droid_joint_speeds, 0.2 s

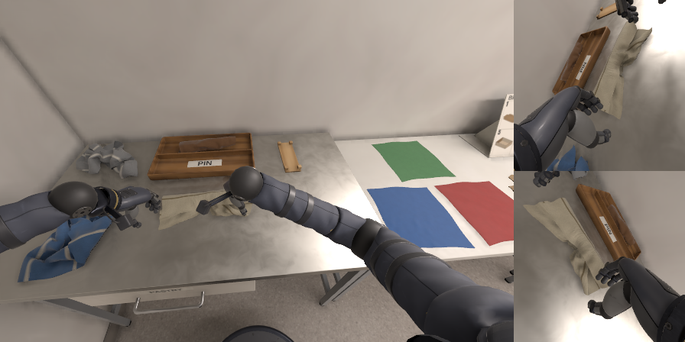R joints 45 13 -60 107 21 -96 39, 491 12 957, -2 -16 -99, 91 39 -8, 43, tips 15 18 124, 21 76 125, 4 76 126, -13 77 122, -27 79 109. L joints 62 73 -79 119 57 -51 21, 479 291 957, 0 15 -99, -86 51 7, 44, tips 15 -18 124, 21 -76 125, 4 -76 125, -13 -77 122, -28 -78 109. Torso joints 769. Base. Head -6 46. Camera 130 -8 1481, 69 -7 -72, -10 -100 0

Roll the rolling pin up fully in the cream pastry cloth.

[0.18, -0.37, -0.23, -0.63, -0.01, 0.20, -0.32, 0.55, 0.000, 0.000, 0.000, 0.000, 0.000, 0.000, 0.000, 0.000, 0.000, 0.000, 0.000, 0.000, 0.000, 0.000, 0.000, -0.06, -0.21, -0.08, -0.13, -0.30, -0.13, -0.03, 0.55, 0.000, 0.000, 0.000, 0.000, 0.000, 0.000, 0.000, 0.000, 0.000, 0.000, 0.000, 0.000, 0.000, 0.000, 0.000, 0.000, 0.000, 0.000, 0.00, 0.00, 0.00]
